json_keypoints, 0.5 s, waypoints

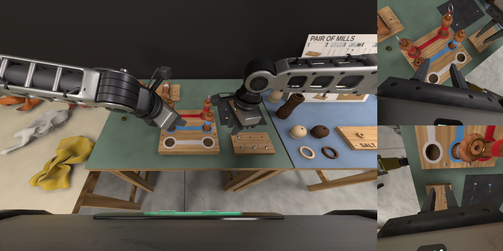R 364 -159 107, -3 0 -100, 98 19 -3, 24. L 371 39 162, 39 -40 -83, -73 -68 -2, 50. Base. Head 0 55. Camera 112 0 484, 57 0 -82, 0 -100 0
{"right": {"points": [367.5, -159.1, 226.7, 342.3, -163.1, 107.4, 385.2, -154.7, 106.1]}, "left": {"points": [323.8, 87.1, 260.7, 345.6, 14.9, 161.1, 396.6, 62.5, 162.2]}, "base": [0.0, 0.0, 0.000], "head": [0.001, 0.959]}

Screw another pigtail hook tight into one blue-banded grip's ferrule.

{"right": {"points": [382.7, -210.4, 211.0, 356.7, -214.3, 91.9, 400.0, -208.4, 90.3]}, "left": {"points": [308.2, 25.1, 168.2, 359.4, -74.0, 111.9, 408.3, -24.3, 112.1]}, "base": [0.1, 0.0, 0.000]}
